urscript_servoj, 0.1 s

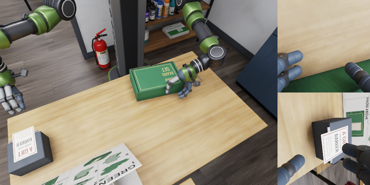R joints 45 30 71 5 -98 -54, 589 -601 980, 70 13 -70, 69 12 71, 52, tips 0 -35 145, 12 34 147, -12 34 147. L joints -2 25 56 68 -84 67, 636 38 886, 18 -46 -87, -19 -88 43, 59, tips 0 38 146, 12 -37 147, -12 -38 147. Torso joints 723. Base. Camera 1004 -257 1517, -54 17 -82, 28 96 1
servoj([0.7855, 0.5253, 1.2405, 0.0788, -1.7117, -0.9512]) # right
rq_move(150) # right
set_thumb([0.000, -0.035, 0.145]) # right
set_index([0.012, 0.034, 0.147]) # right
set_middle([-0.012, 0.034, 0.147]) # right
servoj([-0.0303, 0.4398, 0.9750, 1.1831, -1.4643, 1.1704]) # left
rq_move(136) # left
set_thumb([0.000, 0.038, 0.146]) # left
set_index([0.012, -0.037, 0.147]) # left
set_middle([-0.012, -0.038, 0.147]) # left
set_torso([0.723])
set_base([0.000, 0.000, 0.0000])

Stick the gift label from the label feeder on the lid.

servoj([0.8231, 0.5581, 1.0003, 0.2209, -1.4208, -1.0201]) # right
rq_move(196) # right
set_thumb([0.000, -0.023, 0.145]) # right
set_index([0.012, 0.022, 0.147]) # right
set_middle([-0.012, 0.022, 0.147]) # right
servoj([0.0012, 0.4539, 1.0676, 1.1644, -1.5438, 1.2587]) # left
rq_move(156) # left
set_thumb([0.000, 0.034, 0.146]) # left
set_index([0.012, -0.032, 0.146]) # left
set_middle([-0.012, -0.033, 0.147]) # left
set_base([0.000, 0.000, -0.0003])
